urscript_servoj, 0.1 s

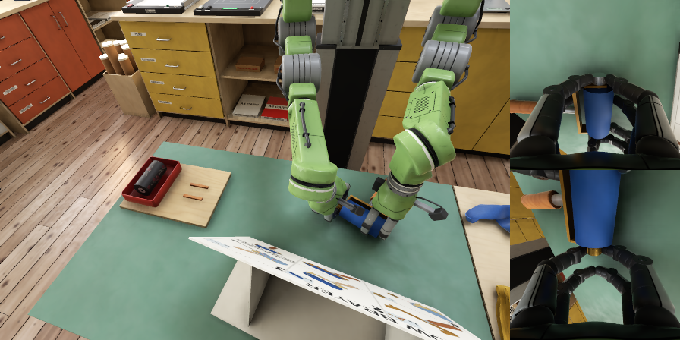R joints -10 7 61 21 81 -147 101, 456 -47 27, -45 26 -85, 76 -39 -52, 15, tips 18 -16 146, 18 15 146, -18 6 143, -18 -6 143. L joints -17 -10 81 25 141 117 -54, 511 65 34, 0 0 -100, 84 -54 0, 15, tips 19 21 146, 18 -9 146, -18 -39 146, -18 36 146. Torso joints 675. Base. Camera 884 -123 603, -65 -20 -73, -21 97 -8
servoj([-0.1734, 0.1227, 1.0645, 0.3638, 1.4078, -2.5671, 1.7627]) # right
rq_move(225) # right
set_thumb([0.018, -0.016, 0.146]) # right
set_index([0.018, 0.015, 0.146]) # right
set_middle([-0.018, 0.006, 0.143]) # right
set_ring([-0.018, -0.006, 0.143]) # right
servoj([-0.2997, -0.1765, 1.4096, 0.4292, 2.4584, 2.0377, -0.9476]) # left
rq_move(225) # left
set_thumb([0.019, 0.021, 0.146]) # left
set_index([0.018, -0.009, 0.146]) # left
set_middle([-0.018, -0.039, 0.146]) # left
set_ring([-0.018, 0.036, 0.146]) # left
set_torso([0.675])
set_base([0.000, 0.000, 0.0000])

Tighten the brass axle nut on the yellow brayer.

servoj([-0.1111, 0.4150, 0.8357, 0.1185, 1.5816, -2.6356, 1.7500]) # right
rq_move(255) # right
set_thumb([0.018, -0.005, 0.141]) # right
set_index([0.018, 0.002, 0.141]) # right
set_middle([-0.018, 0.002, 0.141]) # right
set_ring([-0.018, -0.002, 0.141]) # right
servoj([-0.3002, -0.1774, 1.4238, 0.4245, 2.4490, 2.0542, -0.9598]) # left
rq_move(254) # left
set_thumb([0.019, 0.009, 0.141]) # left
set_index([0.017, 0.010, 0.137]) # left
set_middle([-0.019, -0.020, 0.143]) # left
set_ring([-0.019, 0.015, 0.141]) # left
set_torso([0.670])
